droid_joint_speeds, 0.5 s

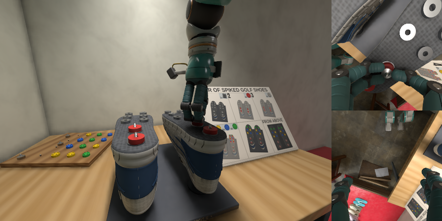R joints 106 60 -48 105 110 -114 -14, 412 -152 346, 0 0 -100, 1 100 0, 126, tips 0 -75 146, 12 74 147, -12 74 147. L joints 154 -21 147 118 73 71 -39, 409 199 179, -1 0 -100, 97 25 -1, 10, tips 0 16 129, 12 -12 131, -12 -10 131. Torso joints 456. Base. Head 46 11. Camera 171 66 256, 68 70 -19, 72 -70 0

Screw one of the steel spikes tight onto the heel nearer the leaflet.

[0.02, 0.00, 0.01, 0.00, 0.01, -0.01, 0.01, 0.00, 0.000, 0.000, 0.000, 0.000, 0.000, 0.000, 0.000, 0.000, 0.000, 0.03, 0.01, 0.00, 0.00, -0.02, -0.01, -2.17, 1.00, 0.000, 0.000, 0.000, 0.000, 0.002, -0.003, 0.000, 0.000, 0.000, -0.004, 0.000, 0.000, 0.000, 0.00, 0.00]
